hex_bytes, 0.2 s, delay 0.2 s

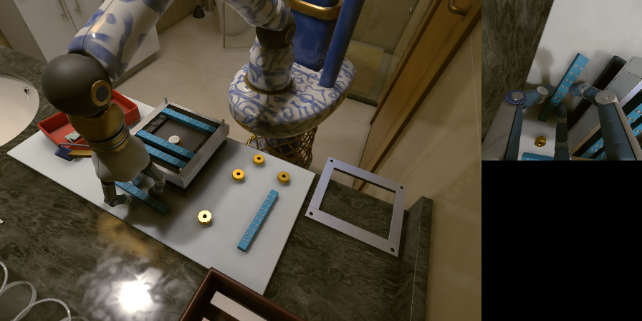R -181 454 296, 4 100 6, 52 -7 85, 29, tips 0 -22 147, 20 11 147, -19 11 147. Camera 481, 3 77 64, 100 -4 0

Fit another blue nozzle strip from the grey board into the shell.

8007F0805846804810CBA800800800800800800800800800
